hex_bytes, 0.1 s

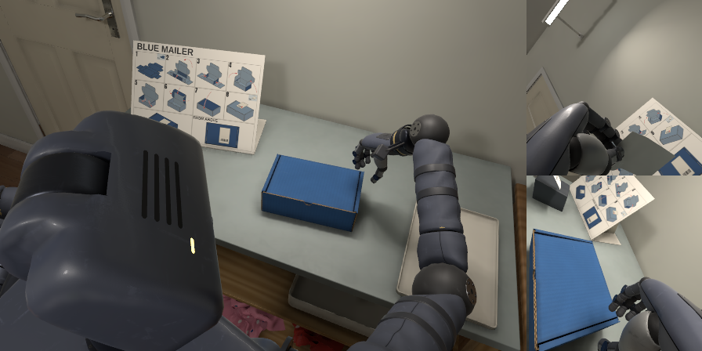R 268 658 705, -2 100 4, -50 -4 87, 39, tips 15 19 124, 21 74 125, 4 74 125, -13 75 121, -28 76 109. L -216 619 752, 25 43 86, -22 90 -39, 0, tips 15 -43 123, 20 -54 125, 4 -53 125, -12 -48 120, -27 -51 109. Base. Camera 1601, 1 69 72, 100 -1 0

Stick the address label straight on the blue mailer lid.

7FA8128018018037D39658008008008008008008008008008008008008008008009087CF81B80B7DC7F4FFF800800800800800800800800800800800800800800800800800800
